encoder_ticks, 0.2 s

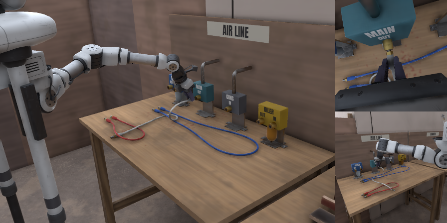R joints -20 102 107 73 91 57 -38, 935 -184 116, 43 -11 -89, -32 -95 -4, 15. Torso joints 688. Camera -365 -1060 680, 73 58 -37, 60 -80 -8
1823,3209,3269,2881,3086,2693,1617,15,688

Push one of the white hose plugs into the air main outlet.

1847,3193,3268,2831,3087,2684,1642,0,688
